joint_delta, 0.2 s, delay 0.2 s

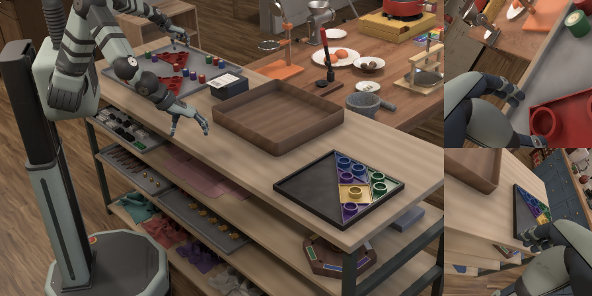R joints 157 -4 -49 126 -42 -5 -22, 433 -357 204, 0 0 -100, 100 0 0, 81, tips 13 -10 103, 18 89 104, 3 90 105, -11 90 102. L joints 141 63 -27 61 -10 -25 -44, 434 696 61, 3 0 -100, -94 -33 -3, 49, tips 12 -8 105, 20 -70 105, 6 -70 106, -8 -34 56. Torso joints 735. Base. Camera 457 -1805 1039, 4 85 -53, 99 -10 -9

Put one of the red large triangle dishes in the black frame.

R500499500500500500501500 L473506518493498509498501t500500500i500500500r500500500
